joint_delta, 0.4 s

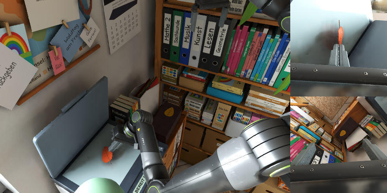R joints 118 -11 8 27 -114 37, 594 119 759, 0 0 -100, 0 100 0, 110. L joints 10 35 93 -7 -100 -6, 457 564 326, 3 67 -75, 3 74 67, 0. Torso joints 935. Camera -86 560 1105, 71 -20 -67, -28 -96 -2

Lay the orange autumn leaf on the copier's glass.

R505500491501504498500 L500499498499503500516
